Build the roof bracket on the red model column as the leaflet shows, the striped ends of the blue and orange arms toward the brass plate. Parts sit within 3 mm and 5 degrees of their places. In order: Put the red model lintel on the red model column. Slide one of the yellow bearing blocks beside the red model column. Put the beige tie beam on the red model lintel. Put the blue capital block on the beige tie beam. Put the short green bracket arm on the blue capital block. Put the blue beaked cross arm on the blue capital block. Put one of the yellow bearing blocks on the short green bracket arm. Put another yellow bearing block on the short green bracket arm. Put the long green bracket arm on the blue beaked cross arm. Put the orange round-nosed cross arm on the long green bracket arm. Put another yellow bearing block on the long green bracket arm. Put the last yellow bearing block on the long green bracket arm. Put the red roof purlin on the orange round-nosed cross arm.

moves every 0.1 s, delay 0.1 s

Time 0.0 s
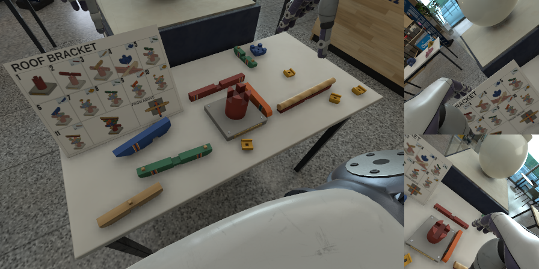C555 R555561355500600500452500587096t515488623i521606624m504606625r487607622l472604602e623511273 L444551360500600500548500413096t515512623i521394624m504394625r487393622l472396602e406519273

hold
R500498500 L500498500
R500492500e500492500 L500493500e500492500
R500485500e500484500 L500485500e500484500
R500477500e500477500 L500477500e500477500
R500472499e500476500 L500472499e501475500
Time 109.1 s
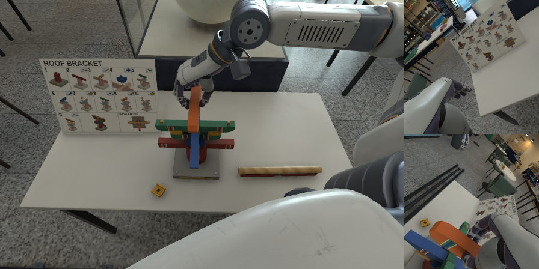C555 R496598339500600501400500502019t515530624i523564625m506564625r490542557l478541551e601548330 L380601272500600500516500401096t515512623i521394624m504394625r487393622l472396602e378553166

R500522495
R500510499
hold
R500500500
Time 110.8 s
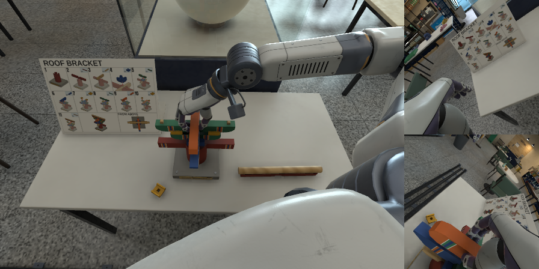C555 R496615336499600503400499500019t515530624i523564625m506564625r490542557l478541551e601552331 L380601272500600500516500401096t515512623i521394624m504394625r487393622l472396602e378553165

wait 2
Rt500510497i500495499m499495498
Rt500504499i500498499m500498499
Rt500499500i500501500m500501500
Rt500497500i500503500m500503500
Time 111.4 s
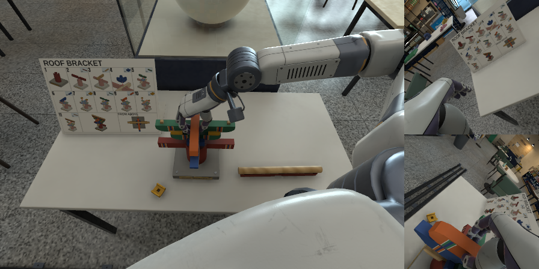C555 R496617336499600503400499500021t515529624i524564625m507565625r490543556l478542551e601553331 L380601272500600500516500401096t515512623i521394624m504394625r487393622l472396602e378553165

Rt500495500i500505500m500505500
hold
Rm500503500r500499502l501498502
Rt500498500i500502500m500502500r500498506l500499503
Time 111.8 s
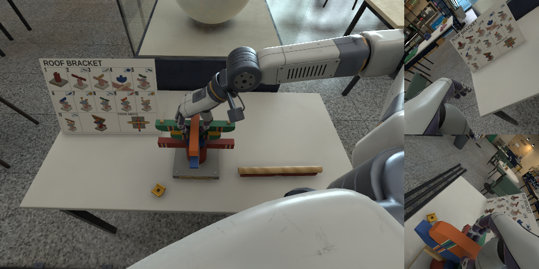C555 R496617336499600503400499500030t515524624i524569625m507569625r490543556l478542551e601553331 L380601272500600500516500401096t515512623i521394624m504394625r487393622l472396602e378553165

Rr500499504l500499504
R500496500t500499501l500499502
R500489500t500497501i500503501m500503501r500498504l501498504
R502478501
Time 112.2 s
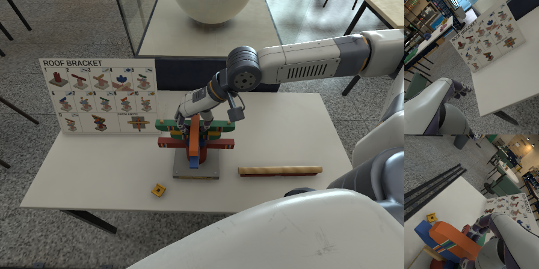C555 R496616336499600503400499500033t515523624i524571625m507571625r490541561l478540555e601553331 L380601272500600500516500401096t515512623i521394624m504394625r487393622l472396602e378553165

R506470502500499500500t500494500i500506500m500506500
R517468505500497500500t500493500i500506500m500506500r500500502l500500502
R529472509500494500500t500496500i500504500m500504500
R541482514499493500500t500496500i500504500m500504500r500501501
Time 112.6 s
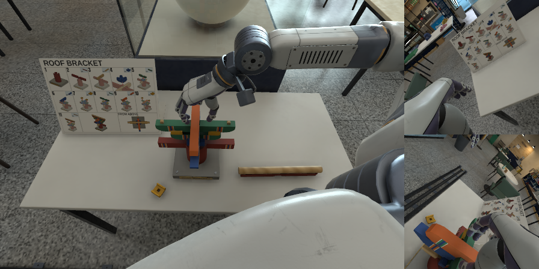C555 R500605337498600504400499497047t515516625i524578625m507578625r490539565l479539559e605551328 L380601272500600500516500401096t515512623i521394624m504394625r487393622l472396602e378553165

R549493517499492499500i500502500r500501501
R553503518499492499500
R554509518499492499500
R553513518499492499500
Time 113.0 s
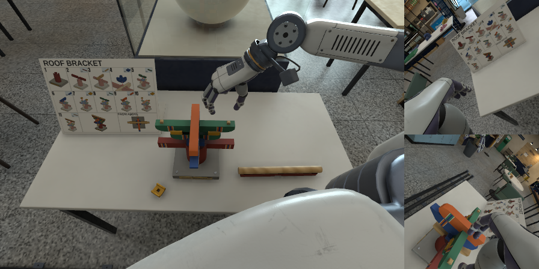C555 R519603344498600503401499487052t515514625i524580626m507581625r490540566l478539559e616552316 L380601272500600500516500401096t515512623i521394624m504394625r487393622l472396602e378553165

R553517518499492499500
R551520517500492499500
R551523517500492499500
R549526516500492499500
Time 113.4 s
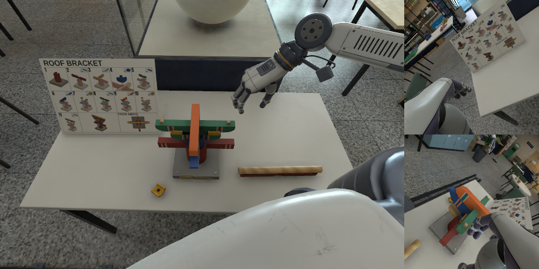C555 R539609351499600502403499476052t515513625i524580626m507581625r490540566l478539559e623553307 L380601272500600500516500401096t515512623i521394624m504394625r487393622l472396602e378553165

R548529516499492499500
R546532515499493499500
R544534515500495499500
R540538514
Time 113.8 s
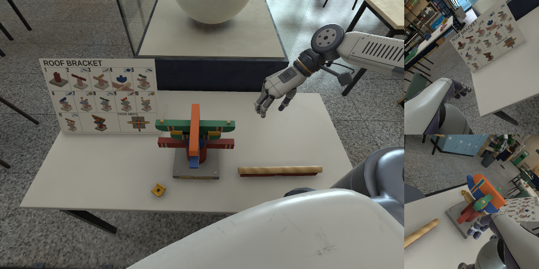C555 R558621357499600500406499467052t515513625i524580626m507581625r490540566l478539559e624554304 L380601272500600500516500401096t515512623i521394624m504394625r487393622l472396602e378553165

R536542512
R529544510
R523543507
R513535505
